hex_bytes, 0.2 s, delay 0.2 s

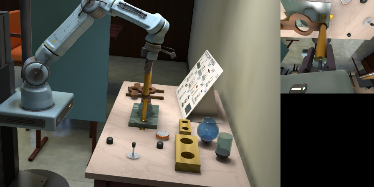R 67 435 1478, -11 99 -2, 18 0 -98, 34. Camera 702, 3 35 94, 100 -7 0

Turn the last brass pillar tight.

8527F57F777681626C878
